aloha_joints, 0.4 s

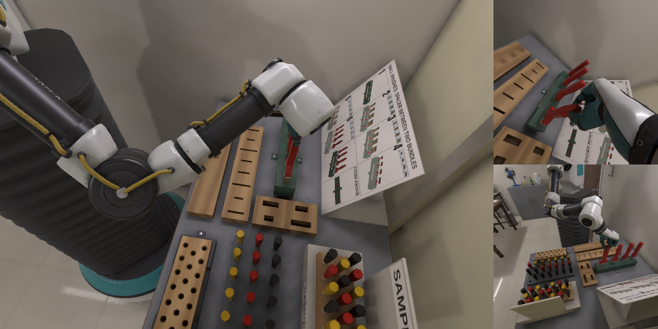R joints 19 41 91 64 -77 -47, 499 -403 198, 12 -7 -99, 68 73 2, 3, tips 14 35 123, 15 61 125, 7 45 63, -10 43 56, -22 42 51. Torso joints 451. Base. Camera 134 -693 704, 35 47 -81, 83 -56 3
[0.323, 0.724, 1.593, 1.120, -1.351, -0.824, 0.03, 0.014, 0.035, 0.123, 0.015, 0.061, 0.125, 0.007, 0.045, 0.063, -0.010, 0.043, 0.056, -0.022, 0.042, 0.051, 0.451, 0.000, 0.000, 0.000]

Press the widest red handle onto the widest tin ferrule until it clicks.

[0.323, 0.722, 1.590, 1.121, -1.361, -0.820, 0.00, 0.021, 0.074, 0.102, 0.025, 0.020, 0.100, 0.007, 0.045, 0.063, -0.010, 0.043, 0.056, -0.022, 0.042, 0.051, 0.450, 0.000, 0.000, 0.001]
